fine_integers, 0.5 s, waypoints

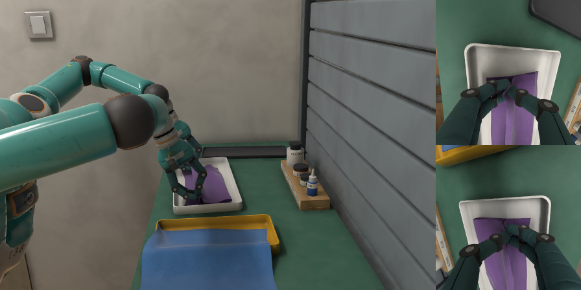R 509 162 33, 39 0 -92, -92 0 -39, 0, tips 0 -5 143, 12 5 145, -12 6 145. L 505 368 28, 38 1 -92, 92 2 38, 0, tips 0 6 143, 12 -6 145, -12 -6 145. Base. Camera 497 -819 477, 7 95 -31, 100 -8 -3
50859,16180,3270,-20005,20052,-3991,0,0,-498,14282,1152,540,14508,-1151,552,14523,50520,36763,2841,19879,20288,4100,0,0,625,14280,1151,-621,14463,-1152,-620,14475,0,0,0

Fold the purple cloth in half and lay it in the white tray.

48856,16020,4452,-18717,18739,-5871,0,0,389,13860,1151,-228,14135,-1151,-284,14123,48973,36636,3702,18601,18984,5989,0,0,-198,13879,1152,109,14138,-1151,107,14152,5,5,0
